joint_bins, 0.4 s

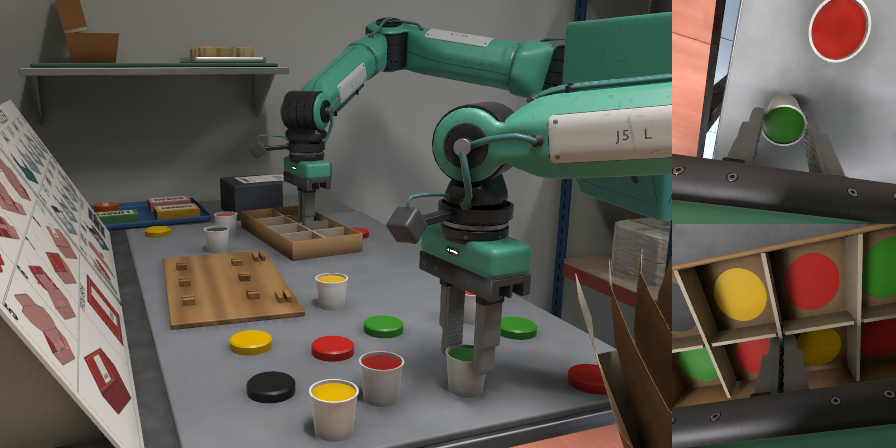R joints 104 40 -117 98 -82 71 -142, 605 -222 37, 0 0 -100, 28 -96 0, 2. L joints 95 70 -101 109 89 -82 56, 531 404 52, 1 0 -100, 30 -95 0, 39. Torso joints 519. Base. Camera 770 993 332, -17 -96 -23, -98 18 0

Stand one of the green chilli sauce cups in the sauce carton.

128 128 128 127 129 129 127 51 128 128 128 128 128 128 128 82 128 128 128 128
